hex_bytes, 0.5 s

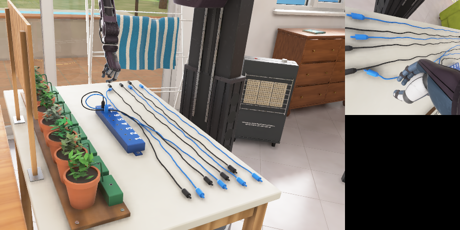R -244 455 1373, -50 86 5, 76 47 -45, 18, tips 13 23 105, 20 54 105, 5 54 105, -8 34 55, -18 33 50. Base. Camera 536, 4 40 92, 100 -9 0

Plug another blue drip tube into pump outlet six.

85280184E5029B15F7C53800800800800800800800800800800800800800800800800800800
